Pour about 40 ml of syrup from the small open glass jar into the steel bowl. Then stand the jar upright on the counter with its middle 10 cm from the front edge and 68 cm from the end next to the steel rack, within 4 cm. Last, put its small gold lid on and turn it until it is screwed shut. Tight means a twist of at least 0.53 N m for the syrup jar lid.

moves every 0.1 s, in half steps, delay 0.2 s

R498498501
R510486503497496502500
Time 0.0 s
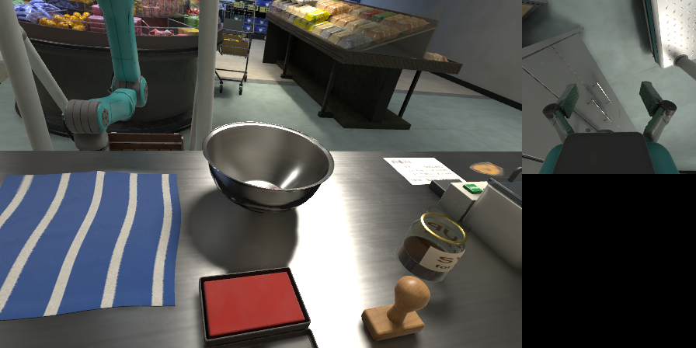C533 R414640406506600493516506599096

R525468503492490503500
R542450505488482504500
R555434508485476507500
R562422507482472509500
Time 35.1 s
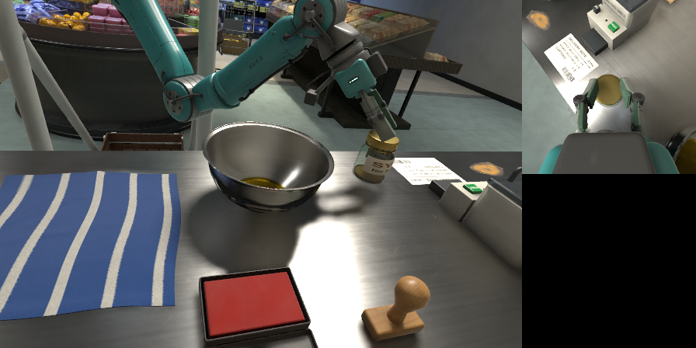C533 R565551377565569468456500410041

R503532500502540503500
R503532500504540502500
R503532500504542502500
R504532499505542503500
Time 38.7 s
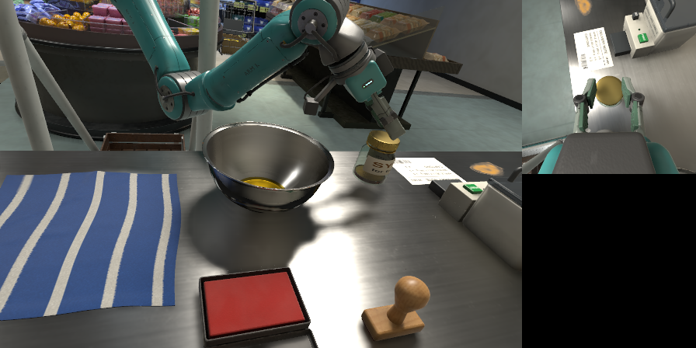C533 R565549377573568509512500401042

R497504500500460500500
R498506501500476500500
R498510501
R497520502
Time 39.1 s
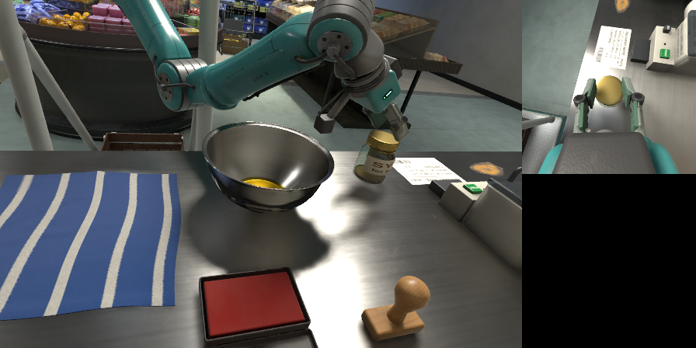C533 R565550377565567536548500412042

R497528502
R498532501
R498530501500502503497
hold
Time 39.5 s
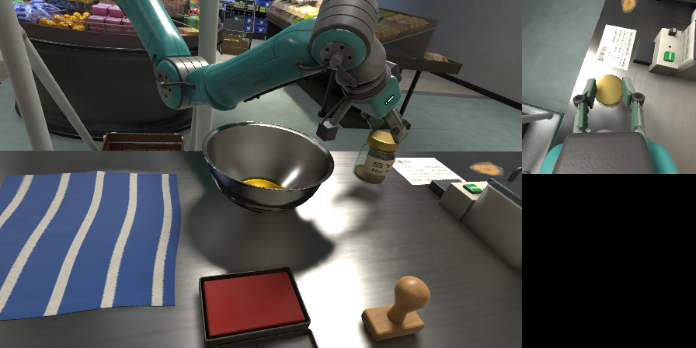C533 R565551377565566538551499414043

R498530501
hold
hold
R498530501498502507490
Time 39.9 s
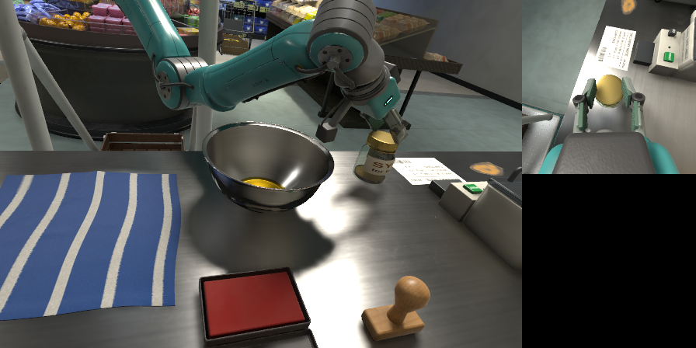C533 R565551377566565539551500414043

R498530501498502507490
R498530501498502507490
R500532503498500504506
R500532503
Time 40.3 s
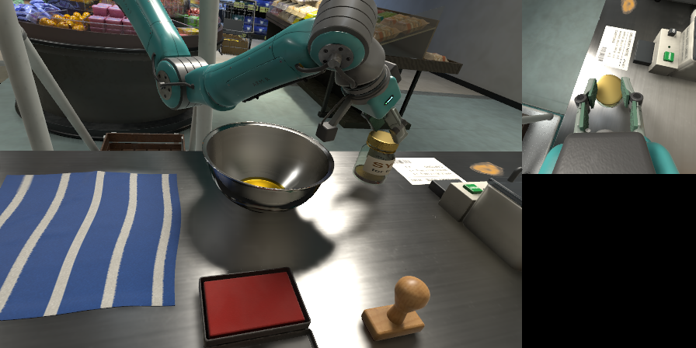C533 R565551376565565539551500414036

hold
R500534503498506507500
R500538503498514507500
R500540503499520506496
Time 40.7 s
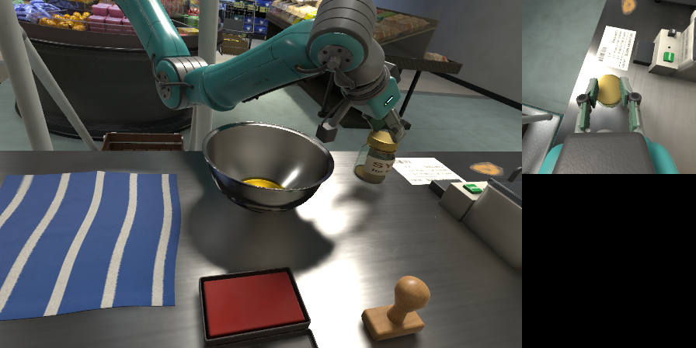C533 R565551376565565539552500414039

R501542504499526506500
R501542504498528507500
R501544504498524507500
R502544503501516507500
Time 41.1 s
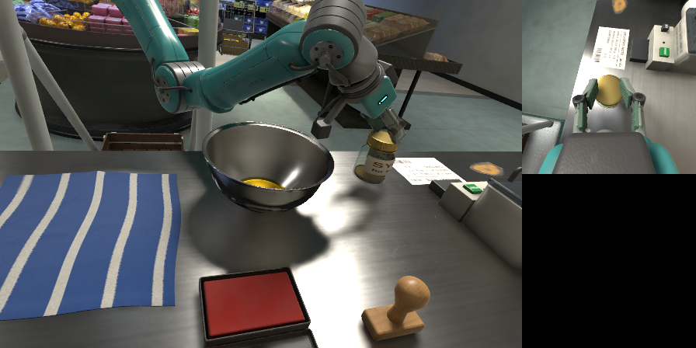C533 R565552377570565531540500408042

R502544503501508507500
hold
R502544503499504508496
R502544503499504508508
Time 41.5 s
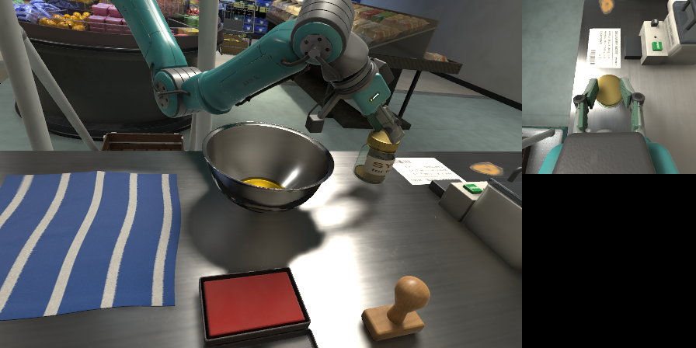C533 R565552377573564523530500405041

hold
hold
R502546503501502507490
R502544503501502507497
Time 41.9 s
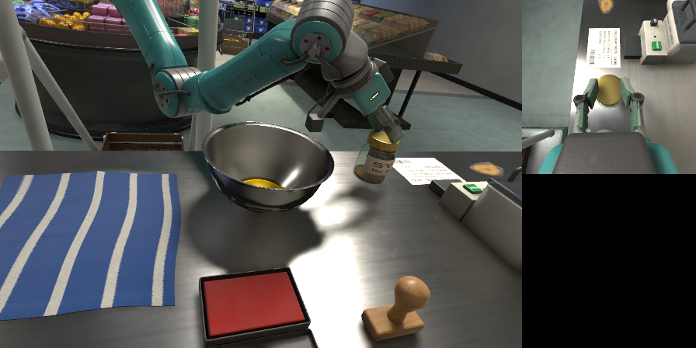C533 R565552377573565522529499404040

hold
hold
hold
hold
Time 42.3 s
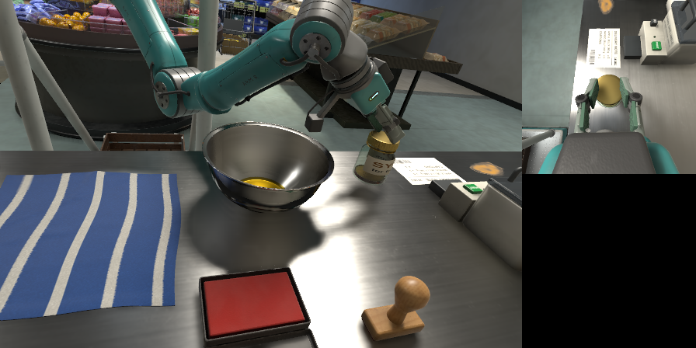C533 R565551377573564522529499404035

R502548503499512508500
R502550503499522508500
R502552503501532507500
R502554503501540507500
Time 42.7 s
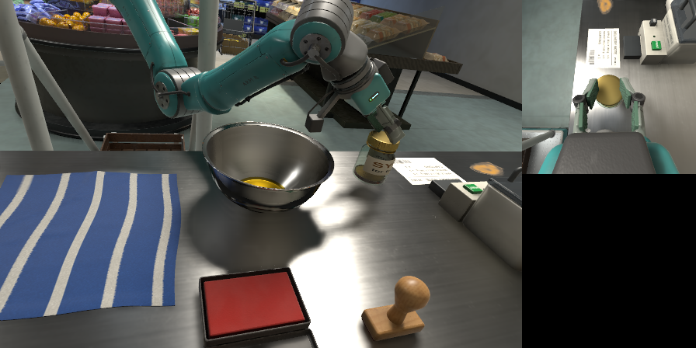C533 R565552377574565520527500404042

R502554503502544509500
R502554503503544510500
R502554503505544509500
R502554503506544508500
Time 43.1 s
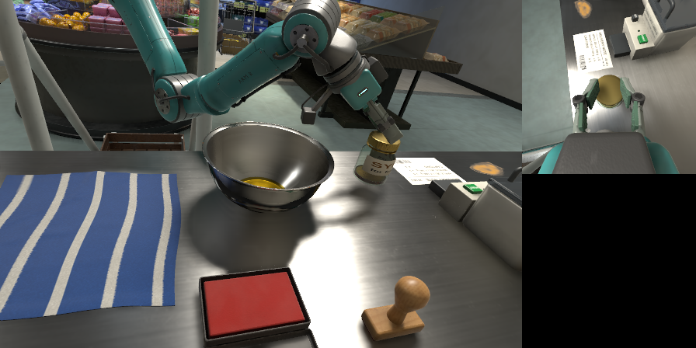C533 R565552377577564501502498400042

R502554503507542509500
R500554503509542508500
R501554504509544508500
R501554504510544510500
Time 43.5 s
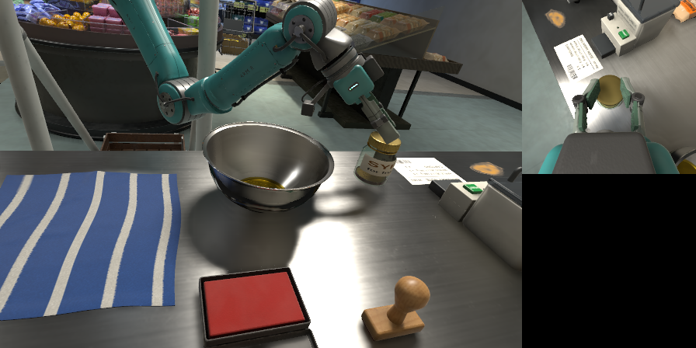C533 R565552377574563478473498404041

R501554504512542509500
R501554504512542506500
R501554504512542506500
R501554504512542506500
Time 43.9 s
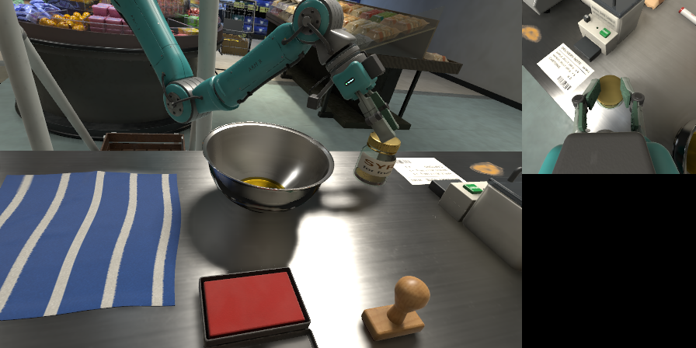C533 R565552377564563457446498416041

R501554504512542503500
R501554504512542503500
R501554504512542503500
R501554504512544503500
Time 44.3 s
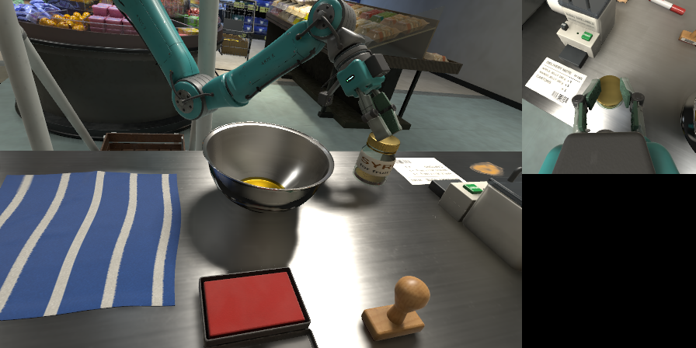C533 R565552377549563440424498436041

R501554504511542501500
R501554504511540501500
R500554503510534500500
R500554503510528500500
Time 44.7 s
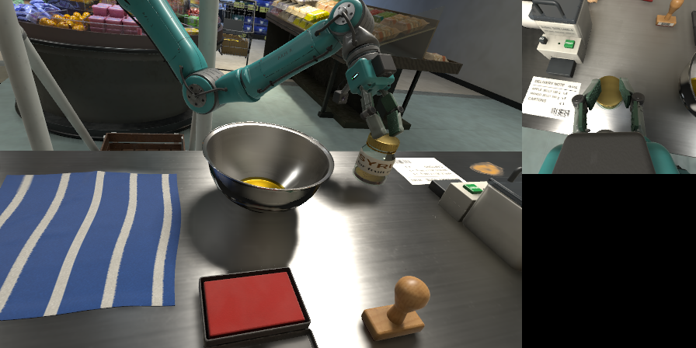C533 R565552377529563428408499461041

R500554503512518499500
hold
hold
R500522503506500501500
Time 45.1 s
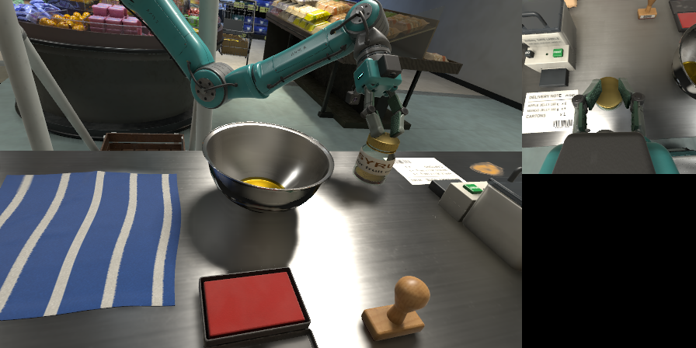C533 R565552376516564424402499479040

R500496503502496499510
R500486503500482497505
R501482502502468496500
R498486501503452498500
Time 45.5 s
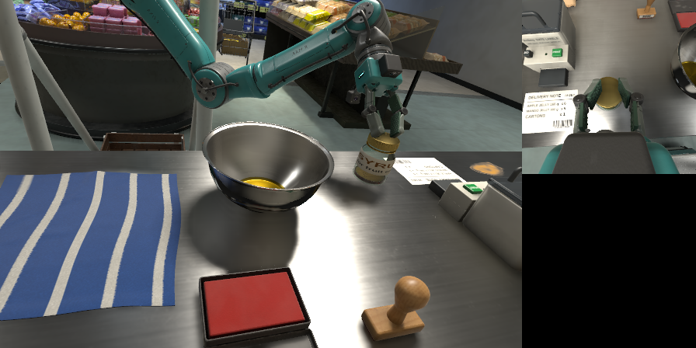C533 R565552377516564425402498478038

R497492502502442499490
R497496502502432499500
R497496502503426500500
R497496502503424500500
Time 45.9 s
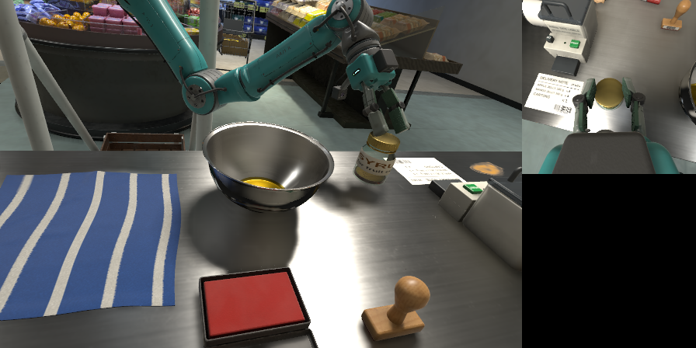C533 R566550377540565435415499448042

R497494502503422500500
R496496501501420502500
R496496501500422500500
R496496501500428500500
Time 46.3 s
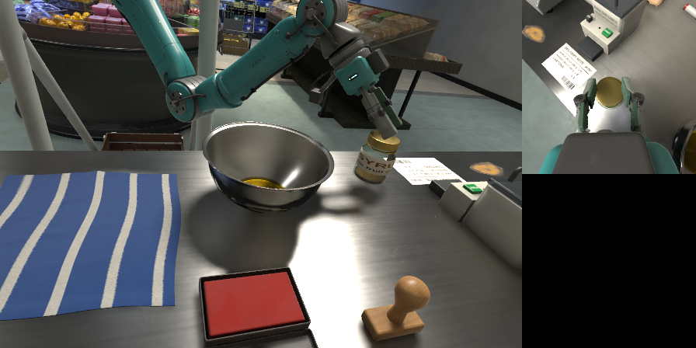C533 R566550377567566467456500410042

R494496499501436502500
R496498498501446502500
R497502500501456502500
R497506502500474500500
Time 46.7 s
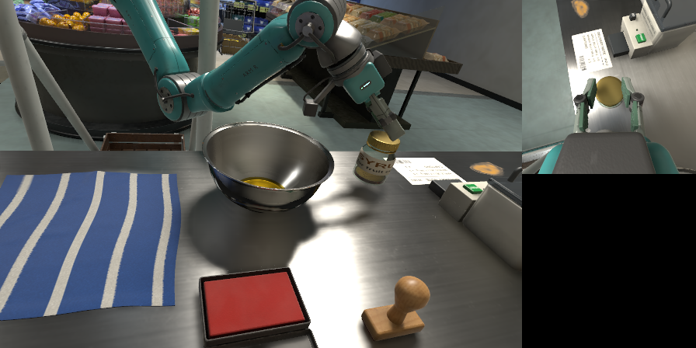C533 R565550377574567506508500400042

R497512502
R498520501
R498530501501502502500
R500540500500510503500
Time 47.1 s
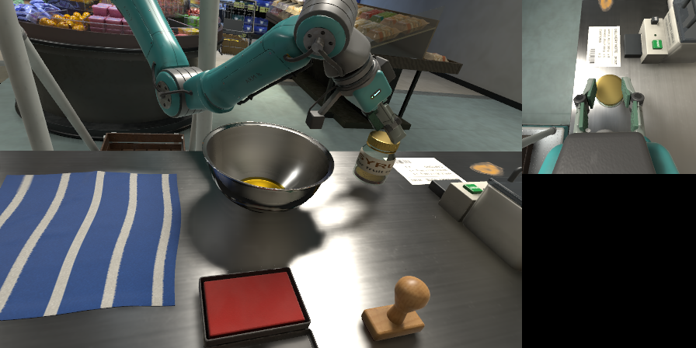C533 R565551377572566521529500404042

R501546502501522504500
R503550500502532506500
R503556500501540507497
R502556503502542509500
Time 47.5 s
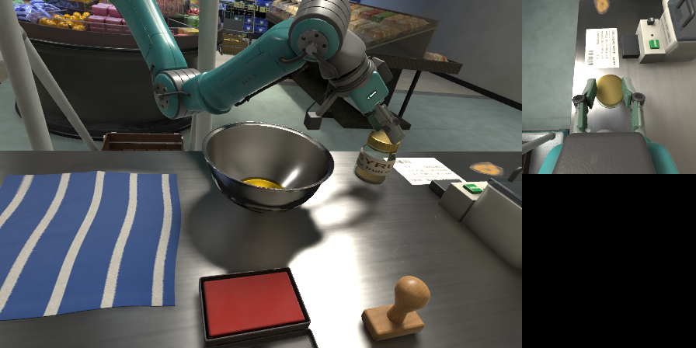C533 R565552377574565517523499403043

R502556503503544510505
R502556503505544509500
R502556503505544509507
R502556503506542511500
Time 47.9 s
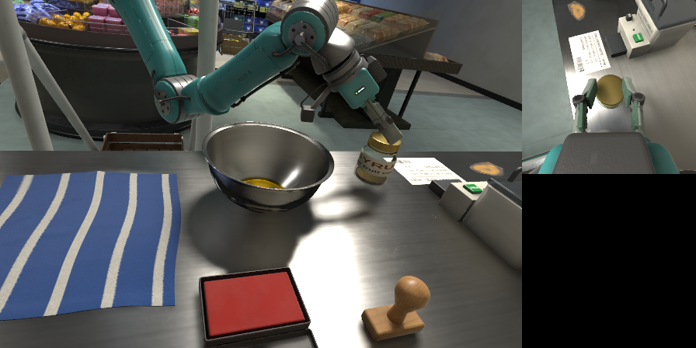C533 R565552377577564495495499400043

R502556503506542511500
R502556503507544509500
R502556503507544509500
R502556503509542508500
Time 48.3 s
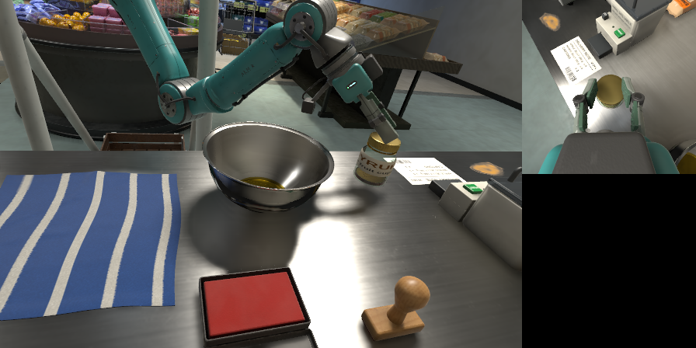C533 R565552377573563473466499406042

R501556502511542507500
R501556502511542507500
R501556502511544507500
R502556503512544506500
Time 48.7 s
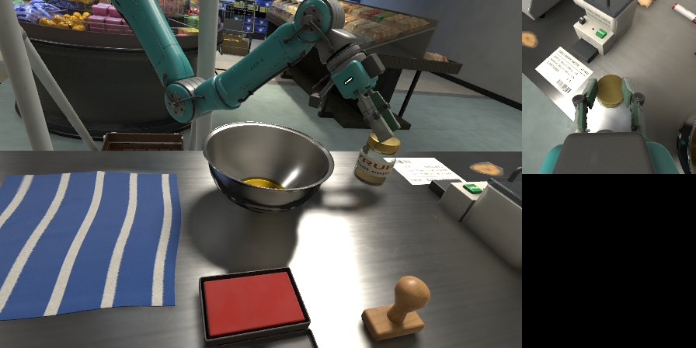C533 R565552377560563450437499422043

R502556503511542504500
R500556503511542504500
R500556503512542503500
R500556503512542503500
